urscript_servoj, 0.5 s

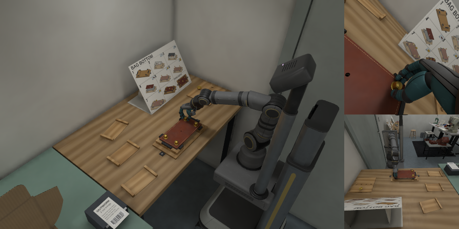R joints 24 -18 38 121 -4 39 24, 425 101 55, -1 0 -100, 99 -10 -1, 20, tips 12 23 104, 21 56 105, 5 56 105. Torso joints 344. Base. Camera -179 1008 1006, 46 -60 -65, -79 -62 1
servoj([0.4113, -0.3062, 0.6610, 2.1163, -0.0621, 0.6740, 0.4244])
rq_move(190)
set_thumb([0.012, 0.023, 0.104])
set_index([0.021, 0.056, 0.105])
set_middle([0.005, 0.056, 0.105])
set_torso([0.344])
set_base([0.000, 0.000, 0.0000])

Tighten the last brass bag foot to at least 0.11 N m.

servoj([0.2108, -0.2774, 0.3952, 2.1391, 0.1645, 0.6154, -0.0866])
set_thumb([0.012, 0.023, 0.105])
set_index([0.020, 0.056, 0.105])
set_middle([0.005, 0.055, 0.105])
